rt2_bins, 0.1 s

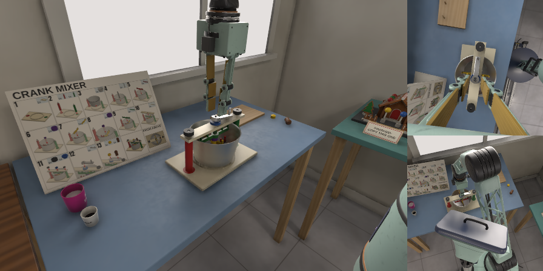R 572 288 209, 1 0 -100, -94 -34 -1, 38. Base. Camera -10 607 488, 78 -37 -51, -41 -91 3

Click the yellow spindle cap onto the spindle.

0 134 115 132 128 128 124 200 128 128 128
